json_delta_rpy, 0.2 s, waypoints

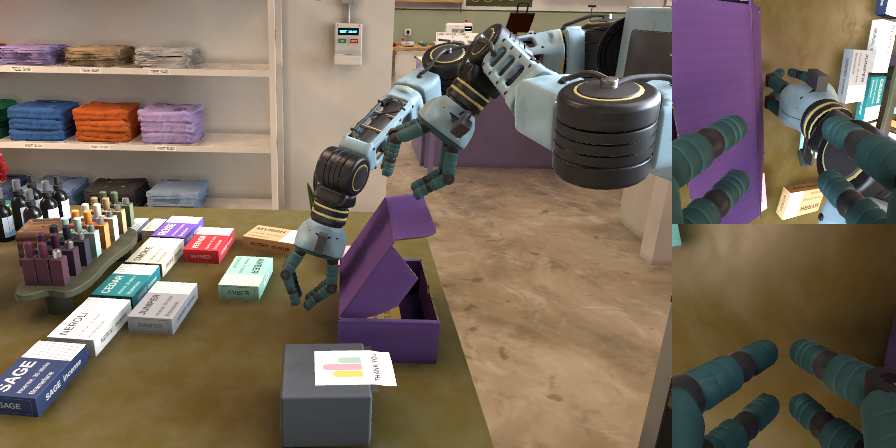R 619 -102 49, 29 9 -95, -95 17 -27, 6, tips 18 -11 131, 19 11 131, -19 11 131, -19 -11 131. L 466 -68 264, 57 -7 -82, 81 -11 57, 42, tips 18 29 131, 19 -29 131, -19 -29 131, -19 29 131. Base. Camera 679 800 512, -12 -93 -35, -99 12 2

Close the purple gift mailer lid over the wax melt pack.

{"right": {"position": {"x": -0.1, "y": -0.1, "z": 0.0}, "thumb": {"thumb_x": 0.0, "thumb_y": -0.2, "thumb_z": -0.1}, "index": {"index_x": 0.0, "index_y": 0.2, "index_z": 0.0}, "middle": {"middle_x": 0.0, "middle_y": 0.5, "middle_z": 0.1}, "ring": {"ring_x": 0.0, "ring_y": 0.0, "ring_z": -0.3}}, "left": {"position": {"x": 8.0, "y": -1.5, "z": -2.2}, "rotation": {"roll": 0.0, "pitch": 3.1, "yaw": -0.1}, "grip": 0.38, "index": {"index_x": 0.0, "index_y": -0.5, "index_z": -0.5}, "middle": {"middle_x": 0.0, "middle_y": -0.1, "middle_z": -0.1}, "ring": {"ring_x": 0.0, "ring_y": 0.2, "ring_z": 0.3}}}
